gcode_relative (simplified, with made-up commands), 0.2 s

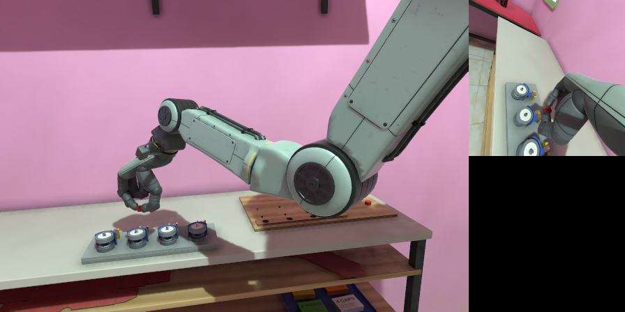R 549 -466 85, 1 -2 -100, 80 -60 2, 5, tips 22 38 128, 24 71 131, 8 52 84, -13 49 75. Base. Camera 385 254 378, -9 -97 -23, -99 10 -4

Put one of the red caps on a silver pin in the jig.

G91 G1 X42.3 Y20.6 Z-4.2 A0.0 B0.0 C3.4 S2.1
